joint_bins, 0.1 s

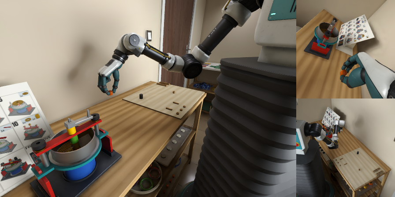R joints 21 20 96 32 -81 -18, 535 -303 192, 1 -1 -100, 93 38 0, 13, tips 15 34 124, 23 63 125, 6 61 125, -10 42 57, -22 41 52. Torso joints 455. Base. Camera 552 308 425, -27 -87 -41, -96 29 2

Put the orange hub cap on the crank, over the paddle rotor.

138 117 122 121 122 120 0 128 128 128 128 128 128 128 128 128 128 128 128 128 128 128 128 128 128 128
